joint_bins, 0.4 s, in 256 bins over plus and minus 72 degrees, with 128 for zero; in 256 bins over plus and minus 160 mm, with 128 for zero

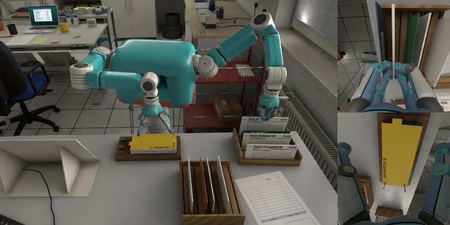R joints 105 17 -75 92 -85 84 125, 379 81 890, 7 6 -100, -87 49 -3, 126, tips 0 -95 108, 95 0 109, 0 96 109, -95 0 109. L joints 46 137 -66 121 -60 62 49, 241 565 895, 1 0 -100, 60 80 1, 4, tips 0 8 123, 9 0 123, 0 -9 123, -8 0 123. Torso joints 322. Base. Camera 1230 325 1583, -80 -17 -57, -19 98 -2

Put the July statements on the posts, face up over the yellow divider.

133 135 139 135 121 120 108 255 128 128 128 128 128 128 128 128 128 128 128 128 140 132 144 118 139 158 123 0 128 128 128 128 128 128 128 128 128 128 128 128 127 128 128 128
